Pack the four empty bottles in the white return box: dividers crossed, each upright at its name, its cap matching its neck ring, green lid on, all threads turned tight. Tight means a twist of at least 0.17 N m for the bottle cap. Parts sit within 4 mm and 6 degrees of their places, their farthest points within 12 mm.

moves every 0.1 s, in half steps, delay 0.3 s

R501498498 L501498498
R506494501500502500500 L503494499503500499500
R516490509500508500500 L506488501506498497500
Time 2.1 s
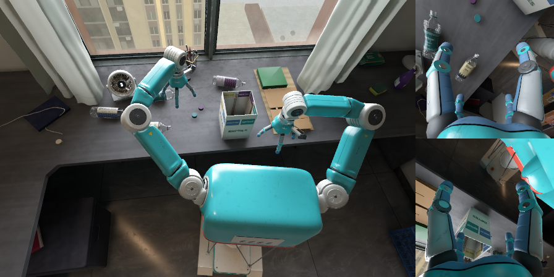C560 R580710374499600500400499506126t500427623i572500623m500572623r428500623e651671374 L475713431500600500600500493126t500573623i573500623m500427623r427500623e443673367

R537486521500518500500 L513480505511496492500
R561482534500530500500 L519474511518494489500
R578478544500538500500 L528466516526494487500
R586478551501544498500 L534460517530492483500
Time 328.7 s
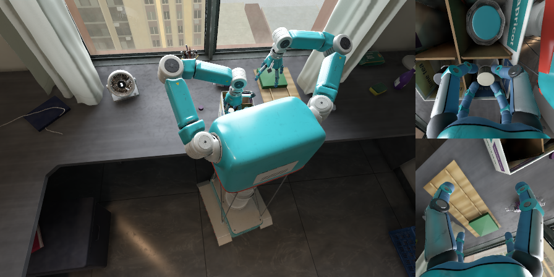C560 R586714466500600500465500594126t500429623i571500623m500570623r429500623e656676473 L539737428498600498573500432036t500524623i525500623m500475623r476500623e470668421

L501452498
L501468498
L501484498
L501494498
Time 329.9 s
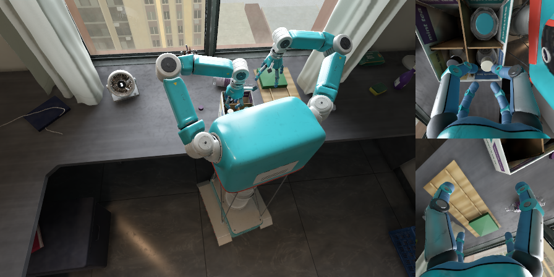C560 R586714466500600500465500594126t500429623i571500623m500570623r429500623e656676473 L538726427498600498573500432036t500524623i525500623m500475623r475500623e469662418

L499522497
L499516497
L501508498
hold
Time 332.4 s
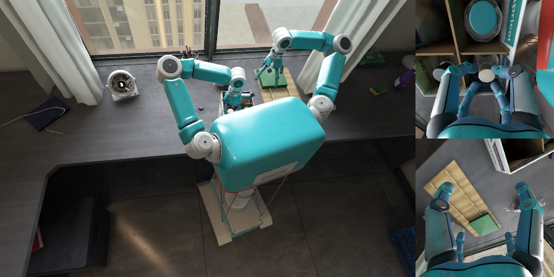C560 R586714466500600500465500594126t500429623i571500623m500570623r429500623e656676473 L538736427498600498573500432036t500524623i525500623m500475623r475500623e469667421

L503504499
L501502498
L501500498499500502500
hold
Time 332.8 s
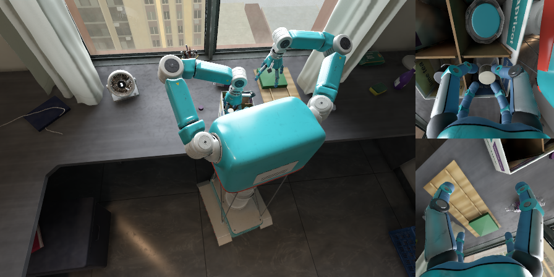C560 R586714466500600500465500594126t500429623i571500623m500570623r429500623e656676473 L539737428497600497573500432036t500524623i525500623m500475623r475500623e470668422

L500498500500500500500
hold
hold
Lt500495500i495500500m500504500r504500500
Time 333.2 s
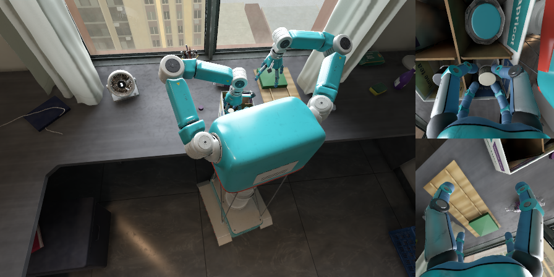C560 R586714466500600500465500594126t500429623i571500623m500570623r429500623e656676473 L539738428496600497573500432036t500524623i525500623m500475623r475500623e471668422

Lm500505500r505500500
Lt500494500i495500500r505500500
Lt500494500i494500500m500505500r505500500
Lt500500499i494500500m500501500r500500499
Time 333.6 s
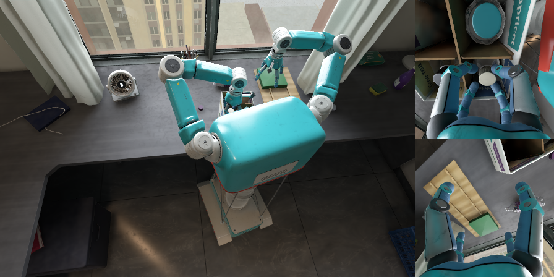C560 R586714466500600500465500594126t500429623i571500623m500570623r429500623e656676473 L539738428496600497573500432035t500524623i525500623m500476623r475500623e471668422

Lr500500499
Lt500495498i497500498m500505498r506500498
Lt500491498i494500497m500508497r511500497
Lt500493499i496500498m500506498r509500498
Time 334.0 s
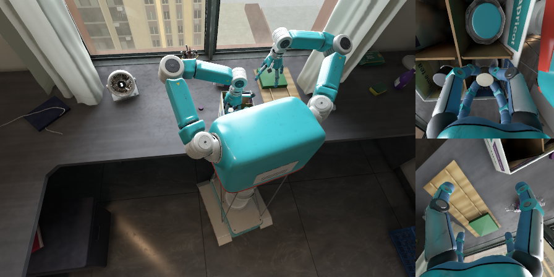C560 R586714466500600500465500594126t500429623i571500623m500570623r429500623e656676473 L539738428496600497573500432028t500520624i519500624m500479624r478500624e470668422

Li495500498m500506498
hold
hold
hold
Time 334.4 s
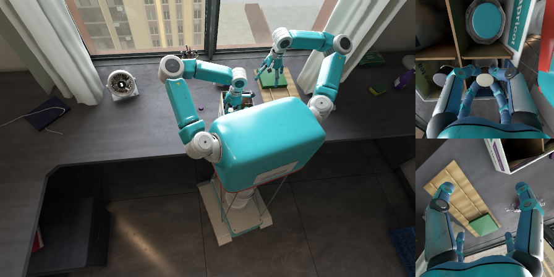C560 R586714466500600500465500594126t500429623i571500623m500570623r429500623e656676473 L539738428496600497573500432026t500519624i518500623m500479623r478500624e470668422

hold
L501490498
L501482498m499507498r508500497
L501466498t500494497m499507497
L501454498m499507497
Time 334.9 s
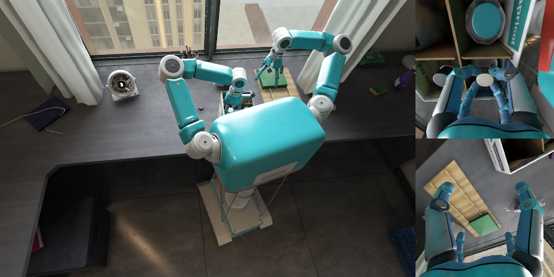C560 R586714466500600500465500594126t500429623i571500623m500570623r429500623e656676473 L539738428496600497573500432026t500519624i518500623m500479623r478500624e470668422

L501448498i494500497m499507497
L499444497m499507497
L499446497m499507498
L501450498m499507498r509500497
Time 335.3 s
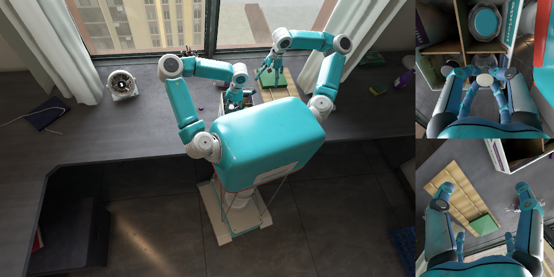C560 R586714466500600500465500594126t500429623i571500623m500570623r429500623e656676473 L539730428496600497573500432026t500519624i518500623m500479623r478500624e470666420

L501462498m499507498
L501476498m499508497e502486492
L501488498m499508497e501490494
Lm499508497r509500496
